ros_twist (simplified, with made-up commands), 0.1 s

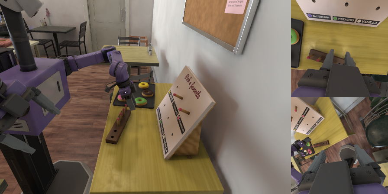R 340 -394 372, 36 32 -88, -20 -89 -40, 94. L 515 51 166, 34 2 -94, 1 -100 -2, 37. Camera 594 -702 658, -2 87 -50, 100 5 5

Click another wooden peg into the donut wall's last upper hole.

right_twist: {linear: {x: 0.000, y: 0.000, z: 0.000}, angular: {x: 0.00, y: 0.00, z: 0.00}}
right_gripper: {position: 0.094}
left_twist: {linear: {x: -0.163, y: 0.000, z: -0.088}, angular: {x: -0.04, y: 0.63, z: -0.06}}
left_gripper: {position: 0.037}
